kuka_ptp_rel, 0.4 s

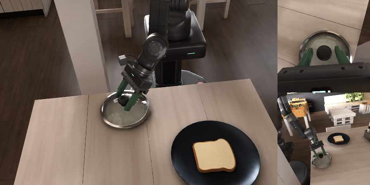R joints 20 41 114 -98 27 -43, 509 -255 800, 26 -56 -78, -91 -42 0, 62. Torso joints 357. Camera 1192 -203 1523, -70 1 -71, 7 100 -7

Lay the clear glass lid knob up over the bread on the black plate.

PTP_REL {A1 0.29, A2 -0.03, A3 0.22, A4 -1.47, A5 -0.04, A6 1.36}
GRIP(22.0)
